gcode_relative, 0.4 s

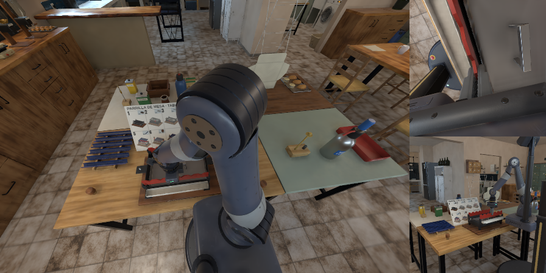R 274 244 164, 0 1 -100, 100 0 0, 5. Base. Head -8 52. Camera 15 144 793, 61 -9 -79, -14 -99 0

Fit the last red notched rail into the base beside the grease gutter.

G91 G1 X-6.1 Y0.9 Z-2.4 A0.0 B0.0 C0.0 S0.3
